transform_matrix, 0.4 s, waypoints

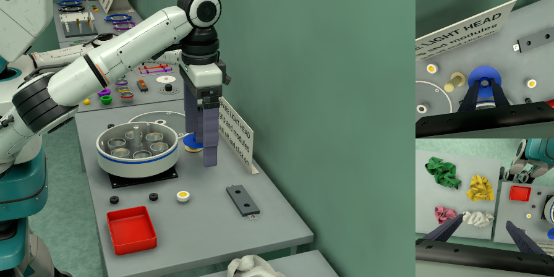R 462 -423 403, 0 0 -100, 0 100 0, 128. L 605 141 110, -1 0 -100, -15 -99 0, 34. Camera 246 -1251 866, 24 85 -47, 96 -27 0
right matrix: -1.000 0.001 0.002 0.462 0.001 1.000 0.000 -0.423 -0.002 0.000 -1.000 0.403; gripper: 0.128
left matrix: 0.988 -0.153 -0.012 0.605 -0.153 -0.988 -0.002 0.141 -0.011 0.004 -1.000 0.110; gripper: 0.034

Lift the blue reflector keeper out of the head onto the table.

right matrix: -1.000 0.001 0.001 0.462 0.001 1.000 0.001 -0.423 -0.001 0.001 -1.000 0.404
left matrix: 0.988 -0.154 0.000 0.613 -0.154 -0.988 -0.001 0.140 0.000 0.001 -1.000 0.035; gripper: 0.024
